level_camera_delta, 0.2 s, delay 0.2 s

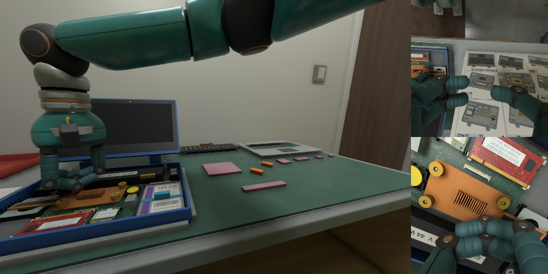R -225 145 231, 0 100 0, -71 0 -70, 0, tips 0 25 97, 12 -14 112, -12 -12 111. L -400 -87 84, -1 100 0, -97 -1 -25, 24, tips 0 22 129, 12 -20 131, -12 -20 130. Base. Camera 164, 0 18 98, 100 0 0

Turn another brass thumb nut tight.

R500515500500501500501t500501503i500493486m500492486 L500500500500500500499t500501500i500500500m500500500 B500500500
